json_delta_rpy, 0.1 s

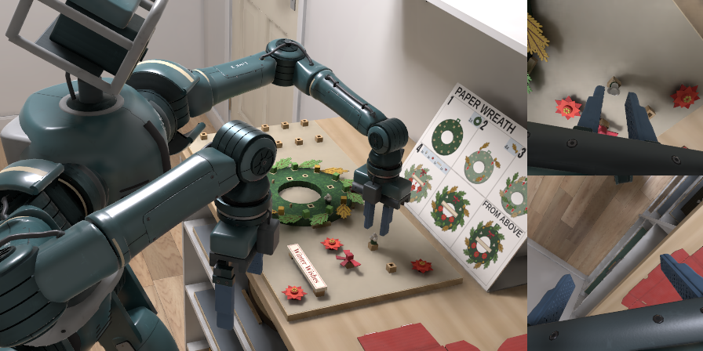R 363 -235 1150, 0 0 -100, 0 100 0, 110. L 468 344 915, 0 1 -100, 91 -41 0, 28. Base. Camera 606 -987 1778, -24 83 -50, 95 30 3

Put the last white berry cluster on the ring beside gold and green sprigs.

{"left": {"position": {"x": -0.6, "y": -0.1, "z": -7.7}, "rotation": {"roll": 0.0, "pitch": 0.0, "yaw": 0.6}}}
